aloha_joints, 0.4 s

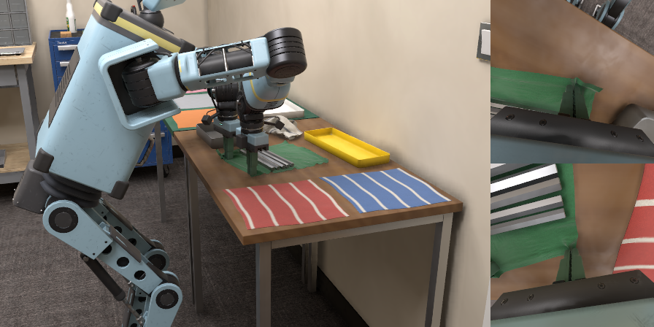R joints 135 25 -128 124 -94 57 -97, 376 -114 796, -1 0 -100, 22 -98 0, 2. L joints 108 22 -99 122 -106 84 -66, 349 45 796, 1 0 -100, -22 98 0, 2. Torso joints 377. Base. Camera -106 -1612 1381, 28 90 -34, 95 -30 -1
[1.885, 0.386, -1.727, 2.135, -1.853, 1.474, -1.145, 0.02, 2.359, 0.431, -2.229, 2.166, -1.646, 0.988, -1.690, 0.02, 0.377, 0.000, 0.000, 0.000]

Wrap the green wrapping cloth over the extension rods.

[1.887, 0.388, -1.734, 2.140, -1.856, 1.482, -1.148, 0.11, 2.362, 0.428, -2.236, 2.171, -1.661, 0.996, -1.677, 0.15, 0.377, 0.000, 0.000, 0.000]
